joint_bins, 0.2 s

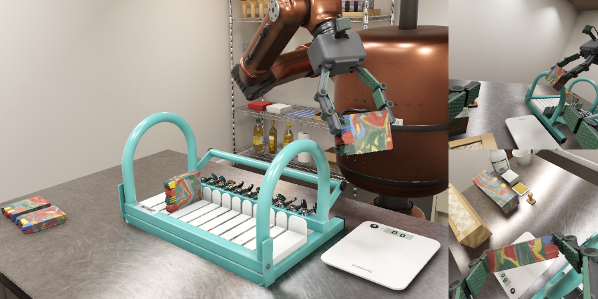R joints 86 20 -34 72 -110 85 -2, 642 171 287, 30 55 -78, 88 -48 0, 104. L joints -2 39 41 114 -78 62 -40, 505 418 261, 84 -54 -7, -54 -84 4, 138. Torso joints 385. Camera 1425 542 503, -70 -65 -30, -67 74 -3

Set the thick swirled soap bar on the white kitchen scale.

132 115 113 114 120 134 145 181 128 128 128 128 128 128 128 255 128
